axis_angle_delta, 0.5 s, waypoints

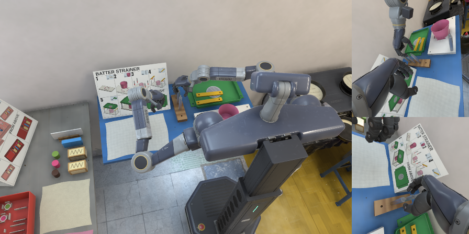R 510 216 190, 0 0 -100, 63 77 0, 36, tips 15 21 124, 24 72 125, 6 72 126, -10 41 66, -21 39 59. L 393 372 253, 0 0 -100, -65 76 0, 36, tips 15 -21 124, 21 -72 125, 4 -72 125, -12 -73 122, -28 -75 109. Base. Camera -474 493 1442, 55 -14 -83, -22 -98 2

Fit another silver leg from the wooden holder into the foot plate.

right position: 0.0 0.0 -4.2; rotation: -0.11 0.09 -0.99 0.5; gripper: 1.8; thumb: 0.0 0.9 0.0; index: 0.0 -0.9 0.0; middle: 0.0 -1.0 0.0; ring: 0.0 0.0 0.0; little: -0.1 0.0 0.0
left position: 0.0 0.0 0.0; gripper: 3.6; thumb: 0.0 0.0 0.0; index: 0.0 0.0 0.0; middle: 0.0 0.0 0.0; ring: 0.0 0.0 0.0; little: 0.0 0.0 0.0
base: 0.0 0.0 0.0
